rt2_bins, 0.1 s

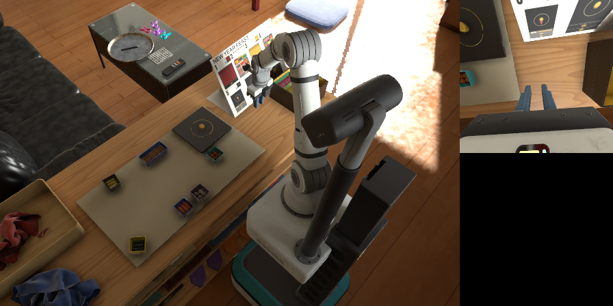R 483 -216 161, 1 -1 -100, 1 -100 1, 21. Base. Camera -212 643 1308, 42 -41 -81, -70 -71 0

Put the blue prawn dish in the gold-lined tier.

0 124 147 128 129 128 129 206 128 128 128
